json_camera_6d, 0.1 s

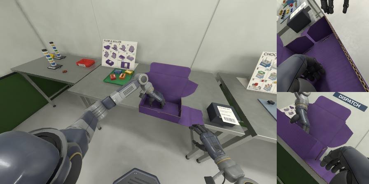R 302 236 508, -12 10 99, -14 -99 8, 60, tips 15 9 125, 21 84 126, 4 84 125, -12 84 122, -28 88 110. L 123 101 658, 0 73 68, -97 -15 17, 51, tips 15 -17 124, 21 -85 125, 4 -80 125, -12 -83 121, -27 -86 109. Base. Head 17 43. Camera 1337, 0 -74 -68
{"right": {"position": [0.302, 0.236, 0.508], "rotation": [-0.983, 0.127, -0.132, -0.138, -0.987, 0.080], "gripper": 0.060, "thumb": [0.015, 0.009, 0.125], "index": [0.021, 0.084, 0.126], "middle": [0.004, 0.084, 0.125], "ring": [-0.012, 0.084, 0.122], "little": [-0.028, 0.088, 0.110]}, "left": {"position": [0.123, 0.101, 0.658], "rotation": [-0.224, 0.664, -0.713, -0.975, -0.150, 0.166], "gripper": 0.051, "thumb": [0.015, -0.017, 0.124], "index": [0.021, -0.085, 0.125], "middle": [0.004, -0.080, 0.125], "ring": [-0.012, -0.083, 0.121], "little": [-0.027, -0.086, 0.109]}, "base": [0.000, 0.000, 0.000], "head": [0.299, 0.744]}

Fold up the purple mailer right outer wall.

{"right": {"position": [0.302, 0.278, 0.549], "rotation": [-0.984, 0.120, -0.132, -0.126, -0.991, 0.042], "gripper": 0.060, "thumb": [0.015, 0.010, 0.125], "index": [0.021, 0.084, 0.126], "middle": [0.004, 0.084, 0.125], "ring": [-0.012, 0.085, 0.122], "little": [-0.028, 0.087, 0.110]}, "left": {"position": [0.120, 0.113, 0.670], "rotation": [-0.225, 0.657, -0.719, -0.974, -0.156, 0.162], "gripper": 0.055, "thumb": [0.015, -0.013, 0.125], "index": [0.021, -0.082, 0.125], "middle": [0.004, -0.082, 0.126], "ring": [-0.012, -0.084, 0.121], "little": [-0.027, -0.086, 0.109]}, "base": [0.000, 0.000, 0.000], "head": [0.299, 0.744]}
